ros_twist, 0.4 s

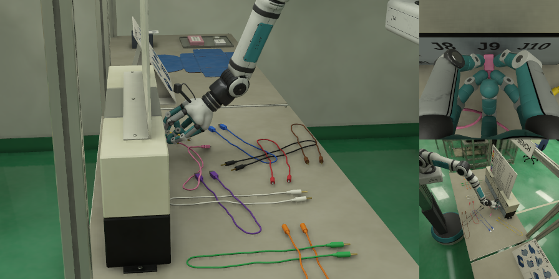R 707 -312 67, 76 0 -65, -52 -59 -62, 22, tips 0 -25 147, 23 -8 147, 5 9 145, 13 -17 93, -10 -2 145. Base. Camera 814 1445 716, -12 -93 -35, -99 13 0

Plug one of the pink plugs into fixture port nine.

twist: {linear: {x: 0.006, y: 0.001, z: 0.002}, angular: {x: 0.00, y: 0.00, z: 0.00}}
gripper: {position: 0.007}
thumb: {thumb_x: 0.000, thumb_y: 0.000, thumb_z: 0.000}
index: {index_x: 0.000, index_y: 0.000, index_z: 0.000}
middle: {middle_x: 0.000, middle_y: 0.000, middle_z: 0.000}
ring: {ring_x: 0.000, ring_y: 0.000, ring_z: 0.000}
little: {little_x: -0.002, little_y: -0.001, little_z: 0.002}
cmd_vel: {linear: {x: 0.000, y: 0.000}, angular: {z: 0.000}}
